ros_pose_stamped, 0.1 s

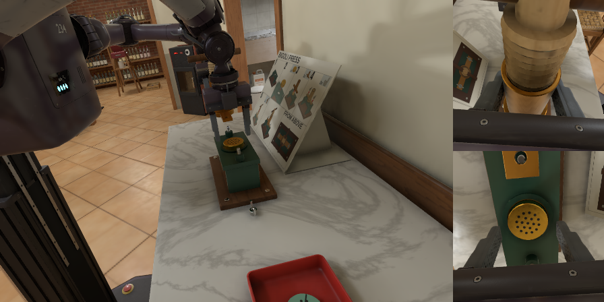R 451 68 138, 0 0 -100, 99 13 0, 68. L 433 218 206, 10 -84 -53, -99 -12 0, 54. Base. Camera 452 -557 400, -3 90 -44, 99 -3 -15
right_pose: {position: {x: 0.4507, y: 0.0685, z: 0.1375}, orientation: {x: 0.661, y: 0.750, z: 0.002, w: 0.000}}
right_gripper: {position: 0.0680}
left_pose: {position: {x: 0.4326, y: 0.2179, z: 0.2061}, orientation: {x: 0.654, y: -0.581, z: 0.363, w: 0.320}}
left_gripper: {position: 0.0537}
base: {forward: 0.0000, left: 0.0000, turn_left: 0.000}

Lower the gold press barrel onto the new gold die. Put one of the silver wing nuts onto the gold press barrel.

right_pose: {position: {x: 0.4542, y: 0.0358, z: 0.1619}, orientation: {x: 0.661, y: 0.750, z: 0.002, w: 0.000}}
left_pose: {position: {x: 0.4322, y: 0.2132, z: 0.2082}, orientation: {x: 0.653, y: -0.581, z: 0.364, w: 0.321}}
left_gripper: {position: 0.0437}
base: {forward: -0.0001, left: 0.0001, turn_left: 0.000}
